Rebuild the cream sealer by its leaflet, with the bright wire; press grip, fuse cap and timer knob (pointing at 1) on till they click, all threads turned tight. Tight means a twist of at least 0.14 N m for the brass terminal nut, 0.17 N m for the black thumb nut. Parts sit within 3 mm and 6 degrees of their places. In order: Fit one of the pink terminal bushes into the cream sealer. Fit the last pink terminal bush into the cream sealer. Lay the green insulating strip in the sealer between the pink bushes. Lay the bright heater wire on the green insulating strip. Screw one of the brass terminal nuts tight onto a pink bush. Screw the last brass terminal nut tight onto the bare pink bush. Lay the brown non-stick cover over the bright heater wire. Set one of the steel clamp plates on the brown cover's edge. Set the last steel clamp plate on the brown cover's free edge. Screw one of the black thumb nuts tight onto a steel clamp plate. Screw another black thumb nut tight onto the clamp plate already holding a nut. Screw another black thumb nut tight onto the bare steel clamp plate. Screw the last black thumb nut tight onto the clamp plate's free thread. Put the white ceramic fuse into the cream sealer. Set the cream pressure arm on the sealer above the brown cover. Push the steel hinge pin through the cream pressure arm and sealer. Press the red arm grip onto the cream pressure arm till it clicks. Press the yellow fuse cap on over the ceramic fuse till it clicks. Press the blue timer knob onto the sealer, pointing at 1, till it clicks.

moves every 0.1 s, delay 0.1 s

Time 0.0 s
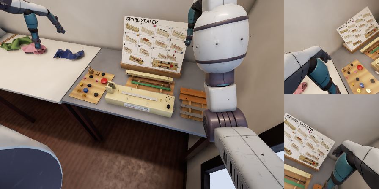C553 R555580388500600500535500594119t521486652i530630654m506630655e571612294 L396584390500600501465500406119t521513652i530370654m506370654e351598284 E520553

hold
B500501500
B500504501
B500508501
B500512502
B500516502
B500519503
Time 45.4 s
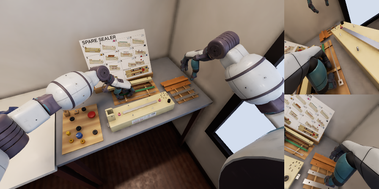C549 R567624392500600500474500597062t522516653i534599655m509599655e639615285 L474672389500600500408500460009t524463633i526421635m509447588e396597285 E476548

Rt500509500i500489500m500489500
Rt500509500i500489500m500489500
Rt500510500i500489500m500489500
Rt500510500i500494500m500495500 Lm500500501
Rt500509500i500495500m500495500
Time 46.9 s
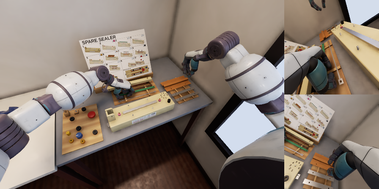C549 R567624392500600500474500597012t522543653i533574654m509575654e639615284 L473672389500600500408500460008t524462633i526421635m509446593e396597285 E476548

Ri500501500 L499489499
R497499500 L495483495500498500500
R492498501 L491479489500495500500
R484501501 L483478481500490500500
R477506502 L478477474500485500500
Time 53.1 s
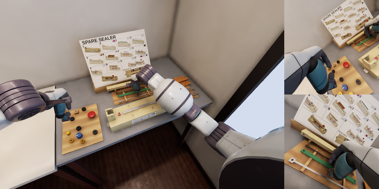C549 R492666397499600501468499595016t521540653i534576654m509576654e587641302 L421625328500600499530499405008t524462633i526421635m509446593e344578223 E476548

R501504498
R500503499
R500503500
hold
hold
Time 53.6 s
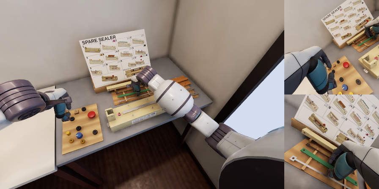C549 R492668397499600501468499595016t521540653i534576654m509576654e588642301 L421625328500600499530499405008t524462633i526421635m509446593e344578223 E476548

hold
Rt500503500i500499500m500498500
Rt500505500i500496500m500495500
Rt500505500
Rt500502500i500500499m500499500
Rt500507498i499499499m500498498
Rt501511496i499497498m499496497
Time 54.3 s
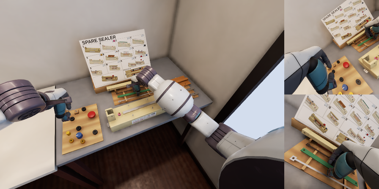C549 R492668397499600501468499595013t521541654i534575654m509574655e588642301 L421625328500600499530499405008t524462633i526421635m509446593e344578223 E476548

R500499500t501513496i499495499m499495498
R500495500m499494498
R500489499t501511497i499494499
R501482497
R501477494
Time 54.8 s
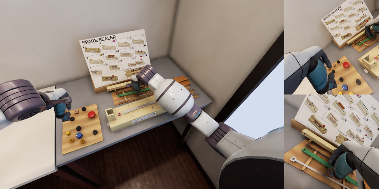C549 R492665396499600501468499595011t522543653i533575655m509574655e588641301 L421625328500600499530499405008t524462633i526421635m509446593e344578223 E476548

R502475486499499500500
R503475477499498499500
R506478466500497499500
R508480458500497499500
R509482452499497500500
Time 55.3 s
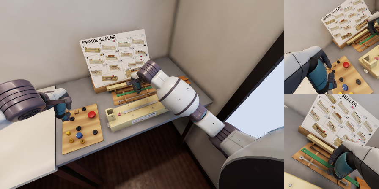C549 R494653385500600501465499594011t522543653i533575655m509574655e592640301 L421625328500600499530499405008t524462633i526421635m509446593e344578223 E476548

R508481452499497500500e520499488
R508484456499497499500
R507488460499497499500
R505493467
R504499473
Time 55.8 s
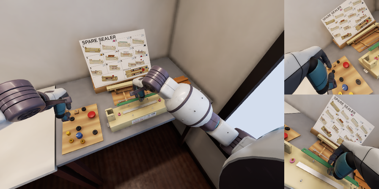C549 R498646365500600501461499592011t522543653i533575655m509574654e601640294 L421625328500600499530499405008t524462633i526421635m509446593e344578223 E476548

R503506483
R502510492
hold
R500503500
hold
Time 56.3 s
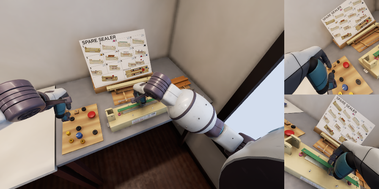C549 R499648357500600500460500592011t522543653i533575655m509574654e604641289 L421625328500600499530499405008t524462633i526421635m509446593e344578223 E476548

Rt500511497
hold
R500501500500498501500
R499504499500496503500
R499505498500495504500
R499505498500496504500 L500500500
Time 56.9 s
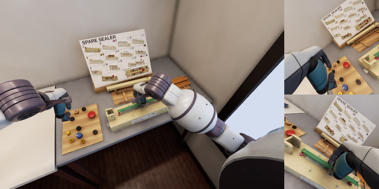C549 R499648357499600500459500591011t521543653i533575655m509574655e606641288 L421625328500600500530499405008t524462633i526421635m509446593e344578223 E476548

R500504499
R500505499
R500504500
R500503500
R500503500
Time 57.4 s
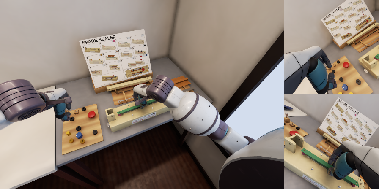C549 R498650357495600500455498589011t521543653i533575655m509574655e608641286 L421625328500600499530499405008t524462633i526421635m509446593e344578223 E476548

R500505500
R500506500
R500500500
hold
hold
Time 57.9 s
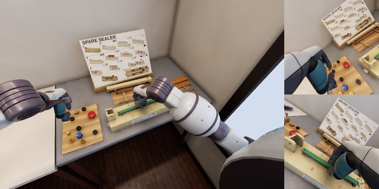C549 R498651357495600500455498589011t521543653i533575655m509574654e608641285 L421625328500600499530499405008t524462633i526421635m509446593e344579223 E476548

hold
hold
hold
R500499500
R500498500
R500497501500501500500
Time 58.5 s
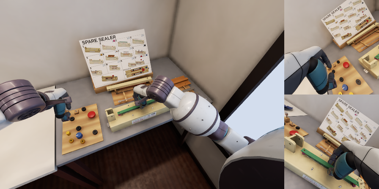C549 R498651356495600500455498589011t521543653i533575655m509574654e608641285 L421625328500600499530499405008t524462633i526421635m509446593e344578223 E476548

R500498501501502500500
R500499500501502500500
hold
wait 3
R500501500
R499501500501500500500
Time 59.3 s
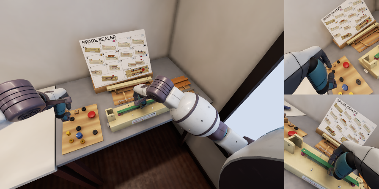C549 R498650357495600501457497590011t521543653i533575655m509574654e607642285 L421625328500600499530499405008t524462633i526421635m509446593e344578223 E476548

R499502500
R500502500
R500502500
R500503500
R500504500
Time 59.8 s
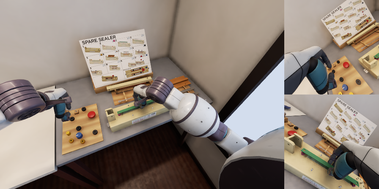C549 R498651357495600502457496590011t521543653i533575655m509574654e608642285 L421625328500600499530499405008t524462633i526421635m509446593e344578223 E476548

R500504500
R500503500
R500503500
R500504500
R500504500
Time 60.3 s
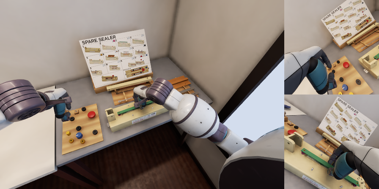C549 R498653357495600502457496590011t521543653i533575655m509574654e608642284 L421625328500600499530499405008t524462633i526421635m509446593e344578223 E476548

R500504500
hold
hold
R500501500t500508497i500496498m500496498 Lt500499500i500502500
Rt500503499i500499499m500499499 Li500502499
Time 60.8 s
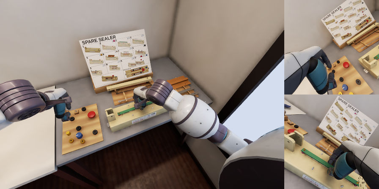C549 R498654357495600502457496590011t521543653i533575655m509574654e608642283 L421625328500600500530500405008t524462633i526421635m509446593e344578223 E476548

Rt500499500i500501500m500501500 Lt501493498i501506498m500500497
Lt500501500i500501500m499500500
Rt500499500i500501500m500501500 Lt501496499i501504499m500500499
Rt500498500 Lt500502501i500498501m500500502
Rt500496500i500503500m500503500
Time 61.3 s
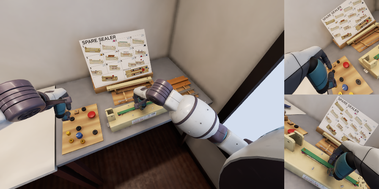C549 R498654357495600502457496590014t521542653i533577655m509576655e608642283 L421625328500600499530499405003t525459632i527426634m509446592e344578223 E476548

Rt500495500i500503500m500503500 Li499497501m500500501
Rt500495500
Rt500495501i499500500
Ri500499500
Ri500499500
hold
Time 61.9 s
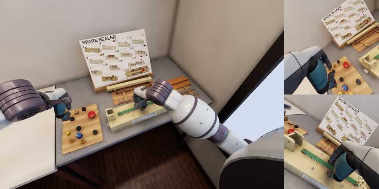C549 R498654357495600502457496590022t521537653i533579654m509579655e608642283 L421625328500600499530499405006t525460633i526423635m509446593e344578223 E476548

hold
R500500500
R501494500 L504499503
R502488502 L508498507
R507482510500501500500t500501500 L515502513
R513482518 L520508518500499500500
R521484529 L526514523500498500500
R527488536500501500500 L531516527500498500500e521516541
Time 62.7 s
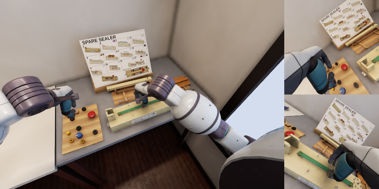C549 R501648360495600502458496591022t521536654i533579654m509579655e609640287 L426626333500600500531499405006t525460633i526423635m509446593e347581231 E476548

R531490542500502500500t500501500 L535518530500497501500e525517545
R533490544500503499500 L538519532e529518547
R534490546499503499500 L539521532500497500500e532520545
R534490546 L539521533501497500500e534519543
R533489546500502500500 L539520533501496500500e536517541
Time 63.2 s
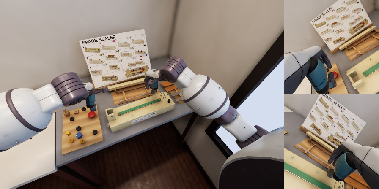C549 R514643378496600501460497592021t521537654i533579654m509579655e615632294 L441634345500600499534499406006t525460633i526423635m509446593e360590252 E476548

R534489545500503499500 L539521533501497501500e538516538
R534490544500503499500 L539521533501497500500e539515536
R534489545501503499500 L539521533501497500500e540514534
R533491544501503499500 L538521533501497500500e541514532
R533490545500503499500 L538520533501497500500e542512531
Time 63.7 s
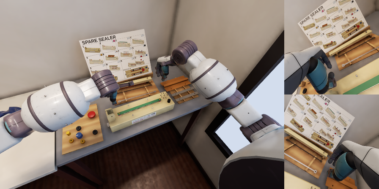C549 R531638401498600500464499593021t521537654i533579654m509579655e618624302 L461644362500600499540499408006t525460633i526423635m509446593e380598272 E476548

R533490545 L538520532501497500500e543510528
R532491543500502499500 L537521531501497500500e543509526
R530491540501502499500 L533518529e540507522
R526492535501502499500 L529516525501498500500e535506518
R522493529 L524512521e529504514
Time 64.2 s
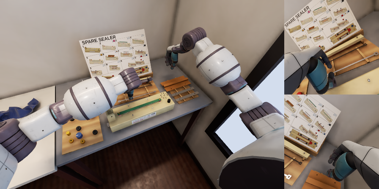C549 R549633425499600499468501595021t521537654i533579654m509579655e617616311 L482655379500600499545499411006t525460633i526423635m509446593e401603286 E476548

R518494524501501500500 L520510517501499500500e525503511
R513496518 L514508513e518502508
R509498512 L511506509
R505499506 L505504505
hold
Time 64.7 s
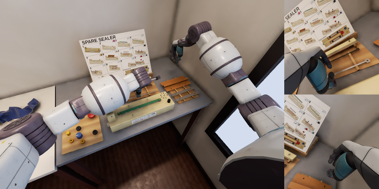C549 R558630436499600500469500595021t521537654i533579654m509579655e615612316 L491660387500600499546499411006t525460633i526423635m509446593e413604291 E476548

L499500500
R499500500
hold
L501503502
L504507505
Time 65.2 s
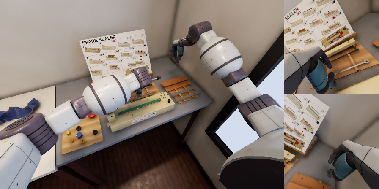C549 R558630437500600500469500595021t521537654i533579654m509579655e616612316 L492660388500600500546500411006t525460633i526423635m509446593e414604291 E476548

L505512505501499500500
L504516504
L503518502
L501516501
L500512500
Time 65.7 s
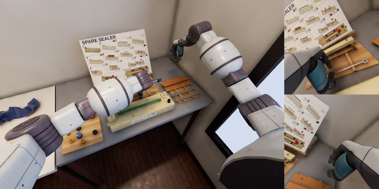C549 R558630437500600500469500595021t521537654i533579654m509579655e615612316 L493666390500600500547500412006t525460633i526423635m509446593e417607291 E476548

L499510500500500500500e500501500
L500506500
L500503500
hold
hold
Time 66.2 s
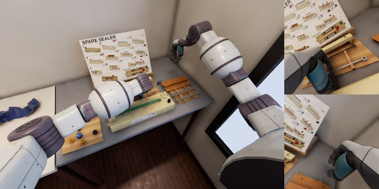C549 R558630437500600500469500595021t521537654i533579654m509579655e616612316 L494671390500600500547500412006t525460633i526423635m509446593e418608291 E476548

hold
Lt499496500i500503500
Lt500494500i501505500
hold
Li500505500
Lt500498500i500505500
Lt500497500
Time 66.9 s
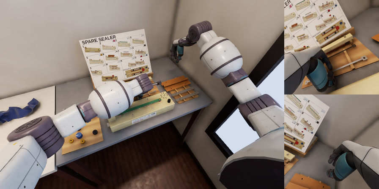C549 R558630437500600500469500595021t521537654i533579654m509579655e616612316 L494671390500600500547500412000t524455633i527428635m509446593e418608291 E476548

Li501505500
Lt500496500
L500497500t500501500i500501500
L500493500t500498499i500502499m500500499
L500487500t500497498i500503498m500500496
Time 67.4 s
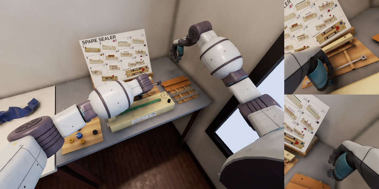C549 R558630437500600500469500595021t521537654i533579654m509579655e616612316 L494671390500600500547500412000t524452633i528434636m509446593e418608291 E476548

L500481500t501496498i501504498
L500475500t500497499m500500496
L500469499m500500496e495486506
L502467492i500503499m500500496e492486504
L503467481500499500500m500500496e490490501
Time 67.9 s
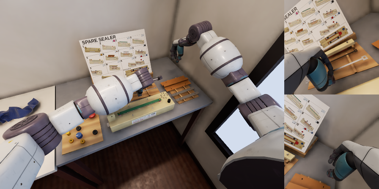C549 R558630437500600500469500595021t521537654i533579654m509579655e616612316 L494660390500600501547500412000t524452633i528435635m509446588e416604292 E476548

L506475468499498500500e489499496
L506485458499498500500t501496498m500499497e489505492
L507494455499498500500e490509490
L507499457499498501500e493510490
L506501463499498501500e496510492
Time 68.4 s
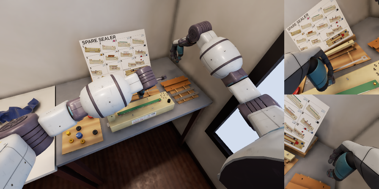C549 R558630437499600500469500595021t521537654i533579654m509579655e616612316 L496649374501600501549501413000t524452633i528435636m509445582e410604290 E476548

L505503469499498500500e497509492
L504504476
L502506484
L501506491
hold
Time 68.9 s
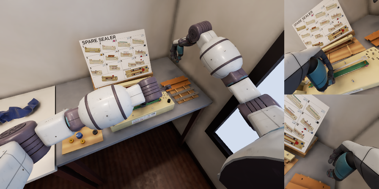C549 R558630437499600500469500595021t521537654i533579654m509579655e616612316 L498651360501600501551501414000t524452633i528435636m509445582e408608286 E476548

R500500500
hold
hold
L500501500499499501500
L500503500498498501500
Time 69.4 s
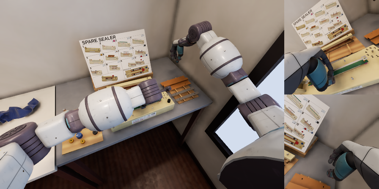C549 R558630437500600500469500595021t521537654i533579654m509579655e616612316 L498652359500600500551500414000t524452633i528435636m509445582e408609285 E476548

L500505500498498501500
L501505500
L501503500
L500503500
L500504500
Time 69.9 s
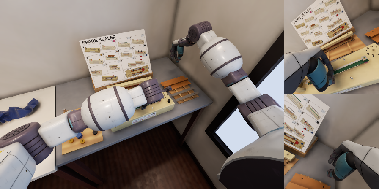C549 R558630437500600500469500595021t521537654i533579654m509579655e616612316 L498653359499600498553499415000t524452633i528435636m509445582e410610286 E476548

L500504500
L500504500
L500503500
L500504500
L500503500
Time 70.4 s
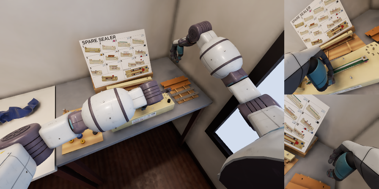C549 R558630437500600500469500595021t521537654i533579654m509579655e616612316 L498655359499600498553499415000t524452633i528435636m509445582e410611285 E476548

L500503500
hold
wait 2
Lt500498499i500502499
Lt500501500i500501500
Li500499500
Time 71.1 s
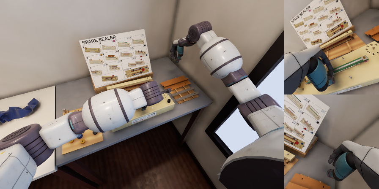C549 R558630437500600500469500595021t521537654i533579654m509579655e616612316 L498656359499600498553499415000t524452633i528435636m509445582e410611285 E476548

Lt500501500
Lt500501500i500498500m500500501
Lt500505500i499493500m500501505
Lt500508500i498489500m500500507
Lt500506500i498489500m500500507
